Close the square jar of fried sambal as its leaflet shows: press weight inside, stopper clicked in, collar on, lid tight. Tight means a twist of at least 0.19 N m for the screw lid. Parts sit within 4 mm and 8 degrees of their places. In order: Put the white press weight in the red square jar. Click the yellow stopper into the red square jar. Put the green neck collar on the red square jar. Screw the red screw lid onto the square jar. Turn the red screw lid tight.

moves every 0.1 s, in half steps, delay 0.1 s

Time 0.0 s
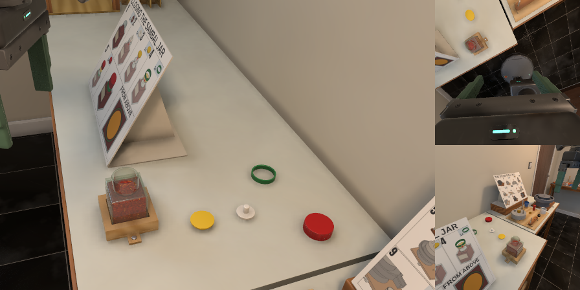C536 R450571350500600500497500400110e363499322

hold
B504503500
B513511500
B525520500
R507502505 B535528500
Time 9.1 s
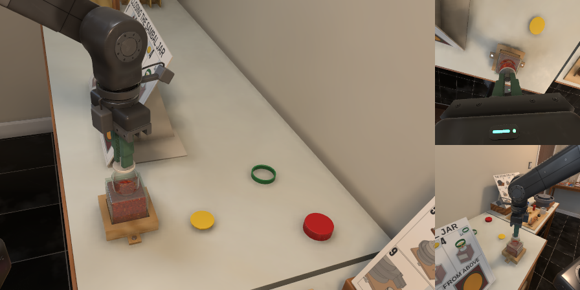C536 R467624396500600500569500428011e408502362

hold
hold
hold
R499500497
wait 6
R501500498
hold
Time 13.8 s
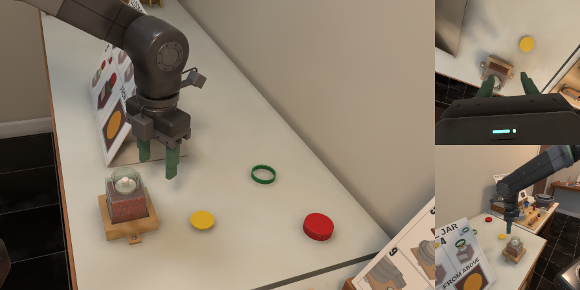C536 R485627396499600500578501438064e422507368

R570570495499488497500
R562572496499486497500
R546566498501486498500
R527554498501488498500
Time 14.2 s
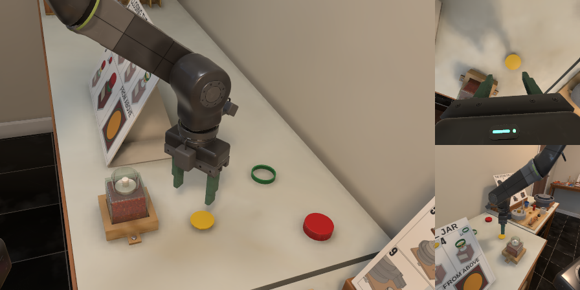C536 R501642396500600500584500446064e440517376

R512536498501492498500
R503518499500494500500
R499506497
hold
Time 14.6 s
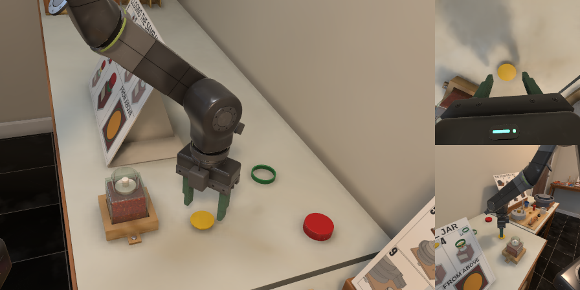C536 R505651396500600500588500452064e447523379

hold
R498498499
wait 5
R496498498
hold
hold
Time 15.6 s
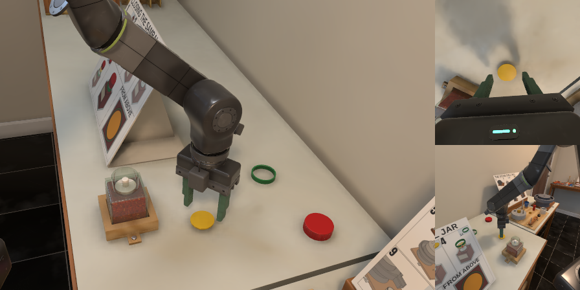C536 R505651396500600500588500452064e447523379

hold
R494506498
R493514497
R494522498
R496524498
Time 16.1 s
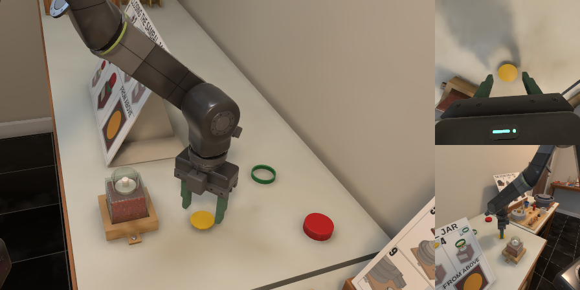C536 R505653396500600500588500452064e447523379

R496520498
R498510499
R499504497
hold
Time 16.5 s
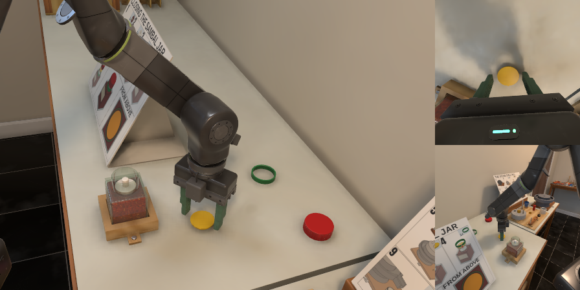C536 R504657396500600500588500452064e449526381

hold
R498498499501500498460
R498498499501500498460
R498498499500500500460
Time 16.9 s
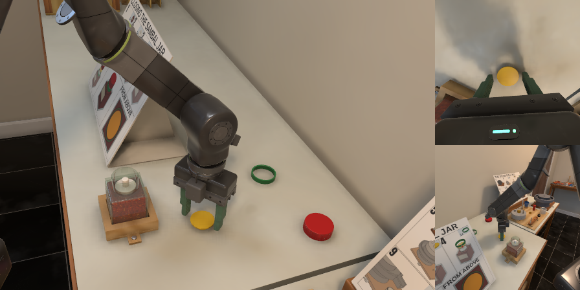C536 R504658396500600500588500452064e449526381

hold
hold
R496498498500500500460
R497498497500500500490
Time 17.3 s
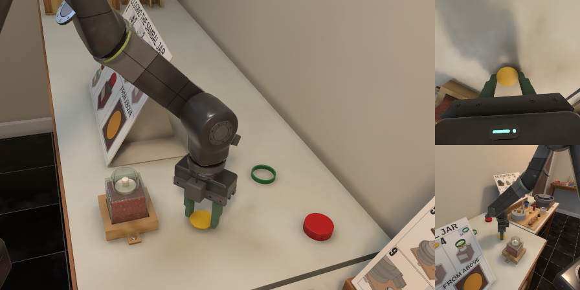C536 R504658396500600500588500452047e449526381

R497498497500500500490
R498498499500500500490
R498498499
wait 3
R498486499501496498500
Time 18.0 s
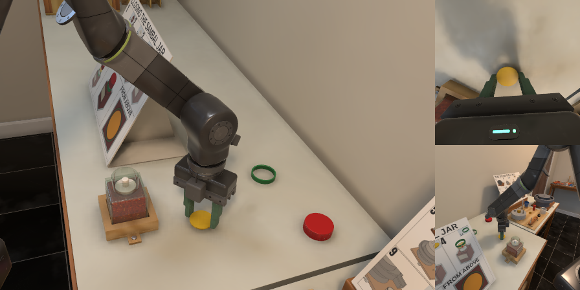C536 R504658396500600500588500452047e449526381

R496470498501494498500
R488450497500492500500
R477434499500490500500
R461422499500488500500
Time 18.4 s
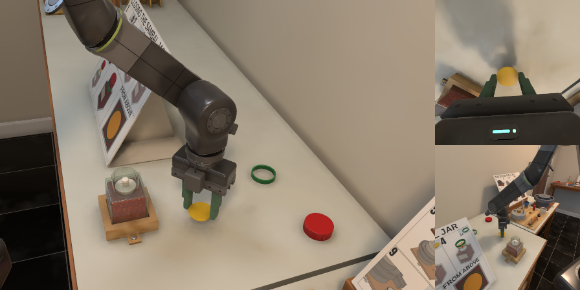C536 R503650396500600500590500457047e446522379

R448420500499488502500
R442420499499490502500
R435424499500490500500
R431428499502488501500
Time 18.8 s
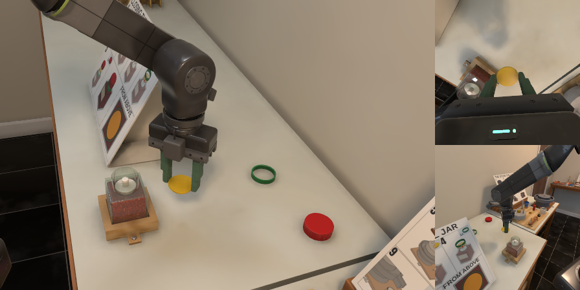C536 R492632396500600500594500465047e431512372

R428434500502488501500
R424454500499490502500
R422476500499490502500
R435502501500488500500
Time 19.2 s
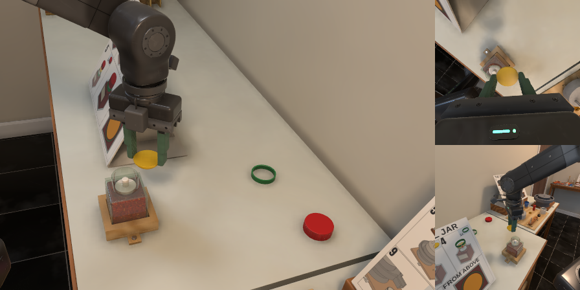C536 R476621396500600500596500473047e413504364

R452520500500488500500
R475522498499492502500
R492514499501496503500
R498508499502498501500
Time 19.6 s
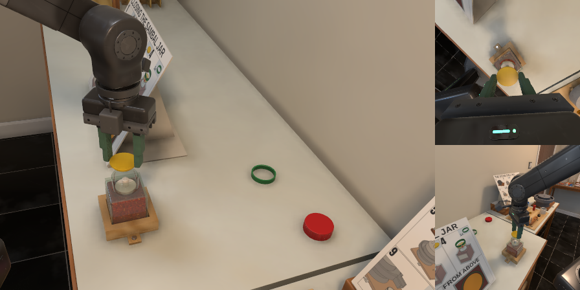C536 R467624396500600500598500480047e408502362

hold
hold
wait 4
R501500498
hold
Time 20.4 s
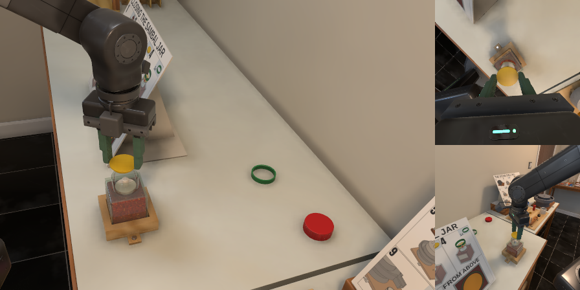C536 R467625396500600500598500480047e409502362

hold
R500498500
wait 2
R499508497
R501516498
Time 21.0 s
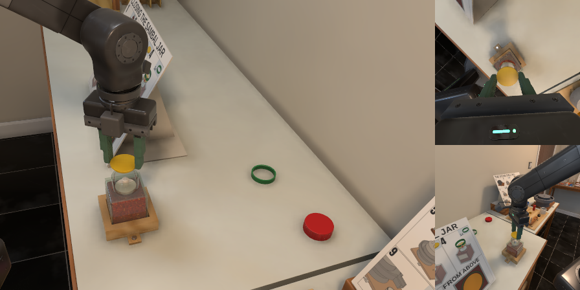C536 R467625396500600500598500480047e409502363

R501522498
R501524498
R498518499
R500512500
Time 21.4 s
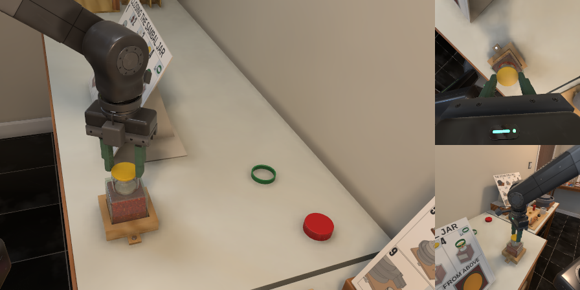C536 R467630396500600500598500480047e412503365

R499512497
R499516497
R498518499
R498524499
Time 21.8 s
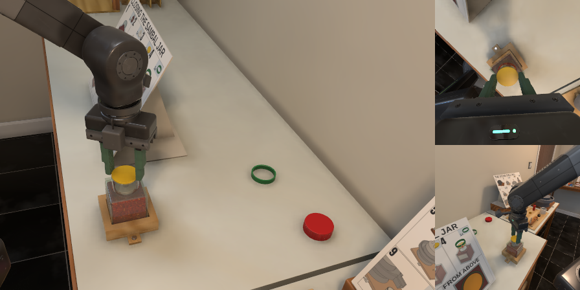C536 R467631396500600500598500480047e413504366

hold
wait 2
R501512498
R501502498
R501496498
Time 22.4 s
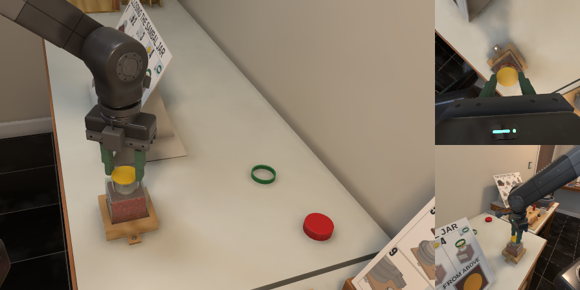C536 R467632396500600500598500481047e413504367

R501494498
hold
R498492499
hold
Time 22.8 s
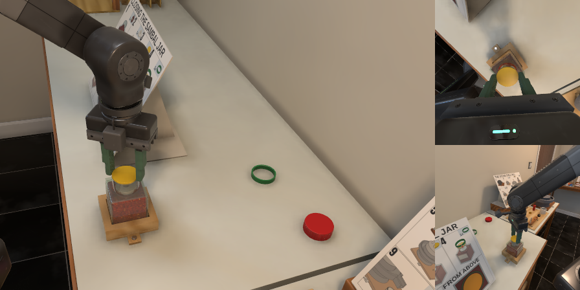C536 R467631396500600500598500480047e413504366

hold
hold
R499500497
R499502497500500500513
hold
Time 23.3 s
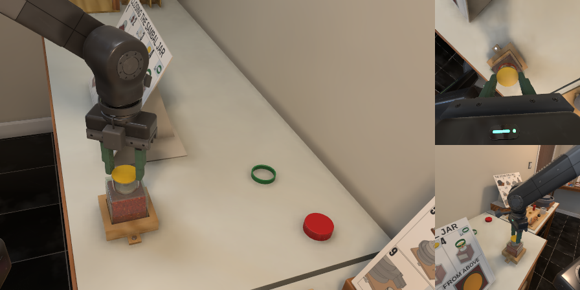C536 R467631396500600500598500480047e413504366

hold
hold
hold
hold
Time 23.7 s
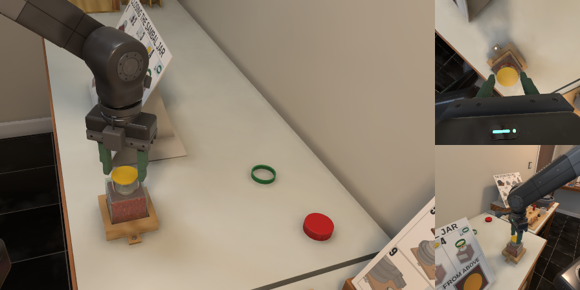C536 R467631396500600500598500480060e413504366

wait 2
R500486500500496500500
R507474503500492500513
R529472514500488500500
R553480529500486500500
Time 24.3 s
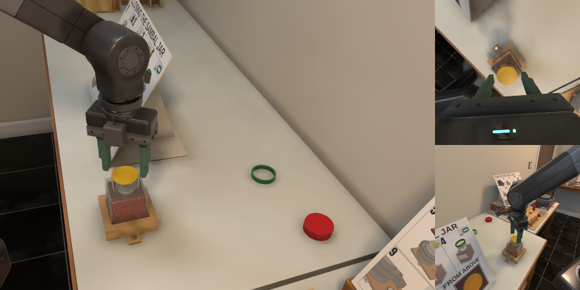C536 R468629397500600500599500483060e412504365

R576492541500486500500
R590500549500486500500
R594506550500486500500
R594510550501486498500
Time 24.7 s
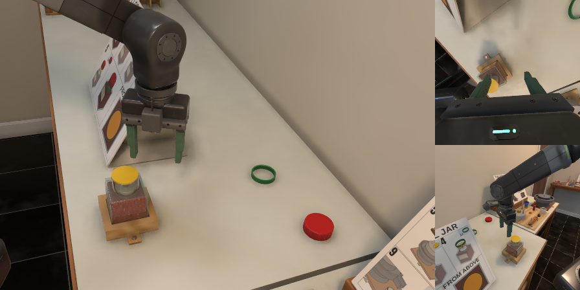C536 R484626405499600500600501494073e421508372

R594514550501486498500
R592518550501486498500
R591524547501486498500
R589528546501486498500
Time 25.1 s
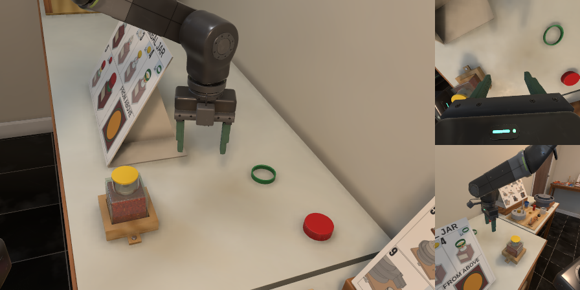C536 R505630417500600500600500505073e437518382

R589534546501486498500
R587538545501484498500
R584544544501484498500
R578548542501486498500
